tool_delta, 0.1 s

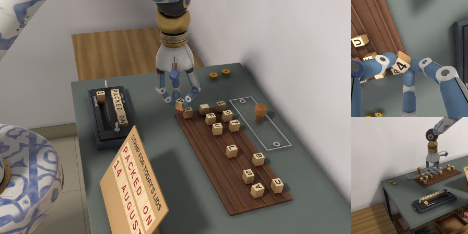R 18 590 852, 6 100 -3, -86 6 50, 16, tips 0 -29 147, 8 5 148, -9 4 147. Base. Camera 1499, 2 61 80, 100 -3 0

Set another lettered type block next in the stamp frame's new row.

R507553496501498477485t500506498i497495498m503497498 B500500500
